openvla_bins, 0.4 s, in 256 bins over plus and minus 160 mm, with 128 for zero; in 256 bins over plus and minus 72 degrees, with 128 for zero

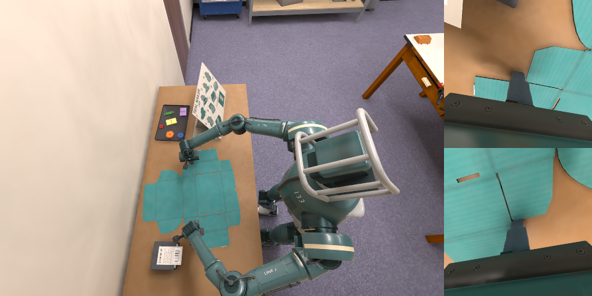R -189 89 1229, 1 45 89, -99 12 -5, 0. L -130 452 1036, 2 47 88, -13 -88 47, 0. Base. Camera 1135, -3 -47 -88

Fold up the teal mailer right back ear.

156 141 121 128 132 135 1 129 142 121 128 132 135 0 128 128 128
